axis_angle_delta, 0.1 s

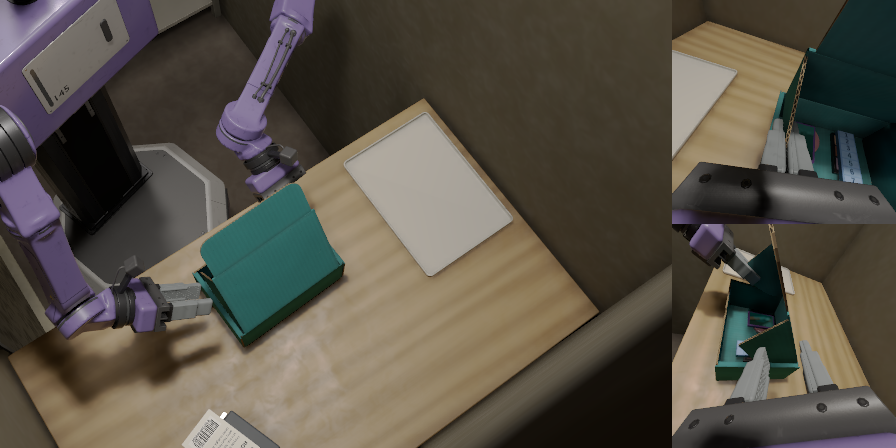R 517 -165 175, 52 71 -48, 81 -23 54, 40. L 550 79 120, 83 -16 -53, -16 -99 5, 6. Base. Camera 889 -327 1527, -19 29 -94, 78 63 4

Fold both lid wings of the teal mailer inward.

right position: 0.1 -0.1 0.0; rotation: -0.28 -0.14 0.95 1.6
left position: 0.0 0.0 -0.1; rotation: 0.51 0.83 0.22 0.2; gripper: 0.4
base: 0.0 0.0 0.0
